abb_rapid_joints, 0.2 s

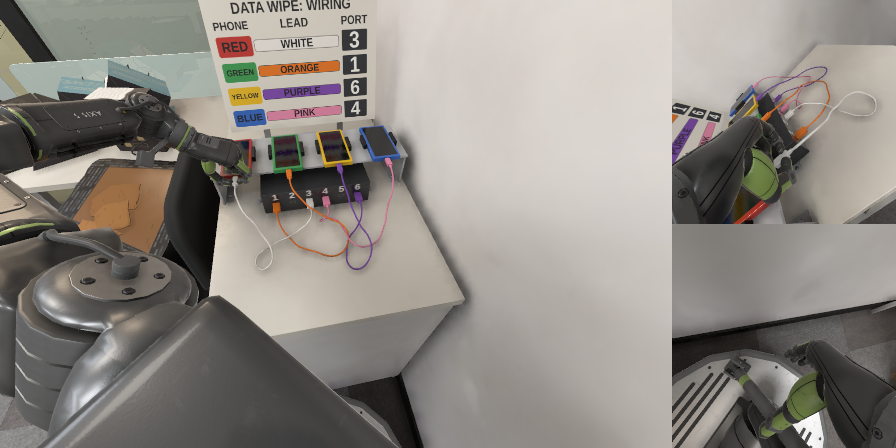R joints -16 3 -2 25 28 0 65, 42 -219 411, 13 57 -81, 9 -82 -57, 96, tips 15 -12 123, 21 106 124, 4 106 125, -13 107 122, -28 104 102. L joints 53 102 -74 85 -32 58 89, 340 541 985, 13 -5 -99, -64 76 -12, 0, tips 20 -37 106, 19 -58 108, 7 -45 62, -10 -43 56, -22 -42 51. Torso joints 470. Base. Head 37 50. Camera 79 47 1434, 52 38 -77, 60 -80 0
T_ROB_R: MoveAbsJ [-16.4,3.1,-2.2,25.2,28.1,0.2,65.1], vmax, fine, tool0;
T_ROB_R: g_MoveTo 96.0;
T_ROB_R: Set_thumb [15.0,-12.1,123.1];
T_ROB_R: Set_index [21.1,105.7,124.2];
T_ROB_R: Set_middle [4.0,106.4,125.3];
T_ROB_R: Set_ring [-12.5,106.7,121.6];
T_ROB_R: Set_little [-28.1,104.4,102.2];
T_ROB_L: MoveAbsJ [52.7,102.4,-74.1,84.7,-32.5,57.7,88.9], vmax, fine, tool0;
T_ROB_L: g_MoveTo 0.0;
T_ROB_L: Set_thumb [20.5,-36.7,105.7];
T_ROB_L: Set_index [18.8,-58.0,108.1];
T_ROB_L: Set_middle [6.5,-45.4,62.3];
T_ROB_L: Set_ring [-10.2,-42.8,55.8];
T_ROB_L: Set_little [-21.8,-41.8,51.2];
Set_torso [469.8];
Set_base [0.0,0.0,0.0];
Set_head [36.6,50.0];

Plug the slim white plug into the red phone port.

T_ROB_R: MoveAbsJ [-16.4,2.9,-1.7,25.3,27.9,0.1,64.8], vmax, fine, tool0;
T_ROB_R: Set_thumb [14.9,-12.0,123.1];
T_ROB_R: Set_index [21.1,105.6,124.3];
T_ROB_R: Set_ring [-12.6,106.7,121.6];
T_ROB_L: MoveAbsJ [52.7,101.7,-73.7,83.4,-32.7,58.2,88.9], vmax, fine, tool0;
T_ROB_L: g_MoveTo 0.6;
T_ROB_L: Set_thumb [20.4,-55.0,94.7];
T_ROB_L: Set_index [22.3,-38.9,95.1];
T_ROB_L: Set_middle [6.5,-45.4,62.2];
T_ROB_L: Set_ring [-10.5,-42.3,56.1];
T_ROB_L: Set_little [-21.2,-40.9,51.8];
Set_base [0.1,0.2,0.0];
